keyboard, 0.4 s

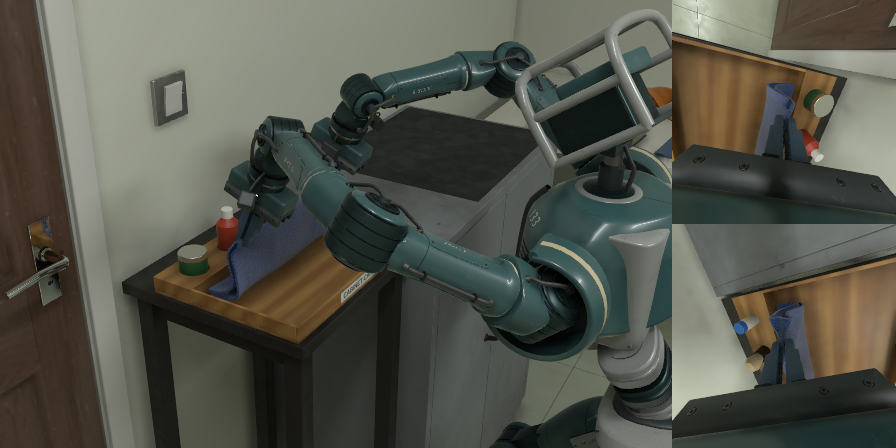R -25 645 1439, -34 92 20, 79 40 -47, 6. L -151 645 1228, -33 92 19, -79 -38 48, 5. Base. Camera 767, 0 45 89, 100 0 0

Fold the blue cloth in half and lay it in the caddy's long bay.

R> d34 f40 s20 x1 L> d34 f39 s20 x5
